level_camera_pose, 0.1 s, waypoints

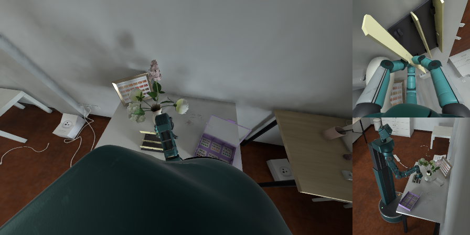R -123 730 334, -49 87 6, -81 -44 -39, 0, tips 0 -6 150, 9 5 153, -5 3 151. Base. Head 38 58. Camera 809, 0 85 53, 100 0 0
R469682334451587506419456461000t500500500i500500500m500500500 B500500500 E500500

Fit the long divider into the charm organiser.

R477681332451587507418457461035t500523483i465480469m530482471 E499499
